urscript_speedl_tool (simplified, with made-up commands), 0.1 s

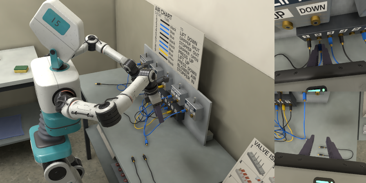R 119 930 1269, 27 96 7, 26 0 -97, 45. L 80 1086 1768, 46 86 21, 39 1 -92, 13. Base. Camera 2010, 0 52 85, 100 -1 0

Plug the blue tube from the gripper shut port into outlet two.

right: speedl(in_tool([0.000, 0.000, 0.000, 0.00, 0.00, 0.00]), a=5)
right: rq_move(164)
left: speedl(in_tool([0.013, 0.000, 0.002, -0.04, -0.05, 0.03]), a=5)
left: rq_move(254)
set_base([0.000, 0.000, 0.00])
